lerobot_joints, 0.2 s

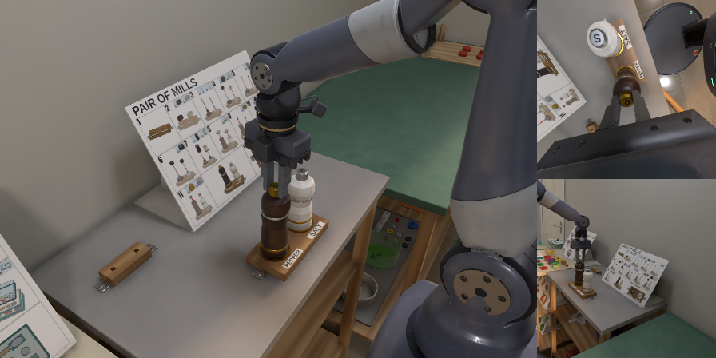R joints 7 19 99 0 62 -91, 430 -46 183, 0 0 -100, -99 12 0, 24. Torso joints 532. Base. Camera 95 489 648, 45 -68 -58, -83 -55 1
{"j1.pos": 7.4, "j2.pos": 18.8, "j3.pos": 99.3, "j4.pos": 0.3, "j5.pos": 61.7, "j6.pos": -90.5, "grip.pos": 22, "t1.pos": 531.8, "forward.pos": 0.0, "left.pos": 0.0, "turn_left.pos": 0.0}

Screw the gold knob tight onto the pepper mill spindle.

{"j1.pos": 7.3, "j2.pos": 19.1, "j3.pos": 99.0, "j4.pos": -0.2, "j5.pos": 62.3, "j6.pos": -63.8, "grip.pos": 0, "t1.pos": 531.8, "forward.pos": -0.2, "left.pos": 0.0, "turn_left.pos": 0.0}
